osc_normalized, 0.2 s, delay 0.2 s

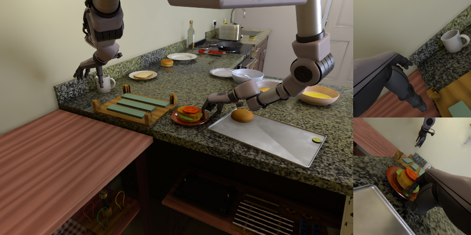R 365 -262 21, 27 22 -94, 73 59 35, 10, tips 15 29 124, 22 65 125, 5 43 74, -11 40 66, -27 38 59. L 734 151 163, 18 14 -97, -87 -45 -22, 96, tips 15 12 123, 26 -105 124, 5 -106 125, -16 -106 122, -40 -102 103. Base. Camera -383 378 530, 75 -47 -47, -53 -85 -1

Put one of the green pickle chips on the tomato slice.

[-0.006, -0.005, 0.001, 0.069, -0.083, -0.051, 1.00, -0.005, 0.020, -0.001, -0.006, -0.014, -0.001, 0.000, 0.000, -0.016, 0.001, -0.001, -0.018, 0.000, 0.000, -0.018, 0.000, 0.000, 0.000, 0.000, 0.000, 0.000, -1.00, 0.000, 0.000, 0.000, 0.000, 0.000, 0.000, 0.000, 0.000, 0.000, 0.000, 0.000, 0.000, 0.000, 0.000, 0.000, 0.000, 0.000, 0.000]
